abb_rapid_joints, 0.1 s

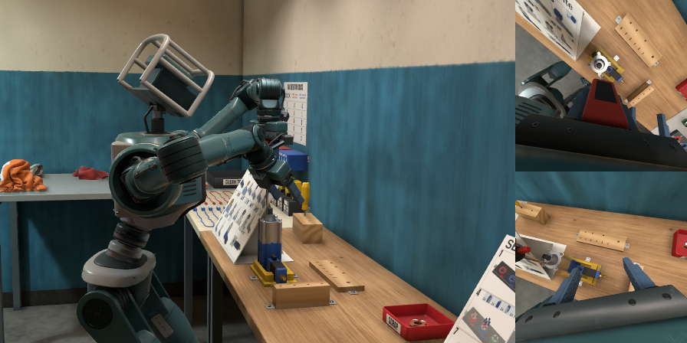R joints 122 60 -100 133 -87 57 -147, 401 -114 260, 46 46 -76, 71 -71 0, 77. L joints 134 21 -97 101 132 -91 -55, 337 29 328, -1 0 -100, 73 -69 -1, 42. Torso joints 356. Base. Camera 433 -1677 548, -7 99 -14, 100 7 2
T_ROB_R: MoveAbsJ [121.6,60.4,-99.7,133.5,-87.2,57.3,-147.0], vmax, fine, tool0;
T_ROB_R: g_MoveTo 76.5;
T_ROB_L: MoveAbsJ [134.0,20.6,-97.0,101.4,132.3,-91.5,-54.7], vmax, fine, tool0;
T_ROB_L: g_MoveTo 41.8;
Set_torso [356.3];
Set_base [0.0,0.0,0.0];

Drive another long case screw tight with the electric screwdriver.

T_ROB_R: MoveAbsJ [121.6,60.4,-99.7,133.5,-87.3,57.3,-146.9], vmax, fine, tool0;
T_ROB_L: MoveAbsJ [132.6,21.0,-98.8,97.3,130.2,-92.8,-60.8], vmax, fine, tool0;
T_ROB_L: g_MoveTo 31.9;
Set_base [-0.1,-0.2,0.0];
